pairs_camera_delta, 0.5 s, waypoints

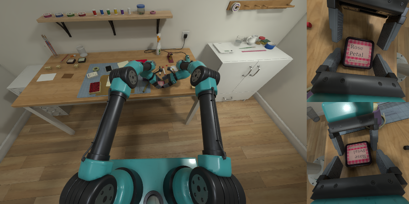R 100 -181 1007, -85 33 41, -3 -81 59, 90. L 52 -171 1018, 67 42 61, 3 81 -59, 85. Camera 742, 0 -59 -81

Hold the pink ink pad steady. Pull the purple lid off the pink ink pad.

R: position x=-6 y=+3 z=+4 grip=-30 | L: position x=+0 y=+0 z=+0 grip=-25
